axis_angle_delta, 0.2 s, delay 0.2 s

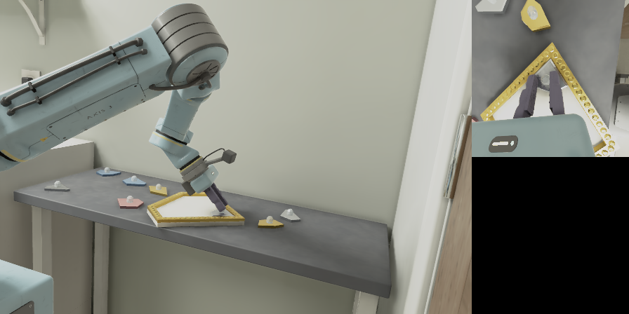R 516 -264 39, 15 -64 -76, -98 -22 -1, 21. Camera -265 -555 329, 93 31 -20, 34 -94 9

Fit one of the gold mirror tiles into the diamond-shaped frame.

position: -0.1 0.0 0.7; rotation: -0.57 -0.01 0.82 0.1; gripper: 2.4
